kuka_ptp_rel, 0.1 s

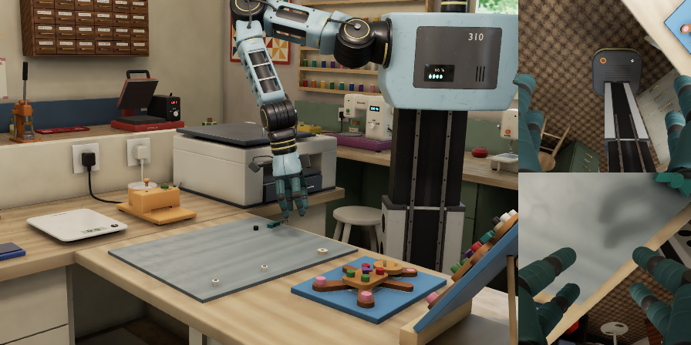R joints 40 116 -95 136 -101 34 29, 193 -370 79, 4 21 -98, -99 17 0, 47, tips 18 -31 131, 19 31 131, -19 31 131, -19 -32 131. L joints 110 39 -83 109 -69 103 -16, 396 112 400, 0 0 -100, 0 -100 0, 112, tips 19 66 131, 19 -66 131, -19 -66 131, -19 66 131. Torso joints 854. Base. Camera 1587 -415 455, -98 -3 -21, -3 100 2

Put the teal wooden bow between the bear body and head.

R: PTP_REL {A1 -0.44, A2 0.93, A3 -3.47, A4 -1.29, A5 2.94, A6 -4.13, A7 -1.97}
R: GRIP(46.6)
L: PTP_REL {A1 -0.01, A2 -0.04, A3 -0.02, A4 -0.07, A5 -0.02, A6 0.00, A7 -0.03}
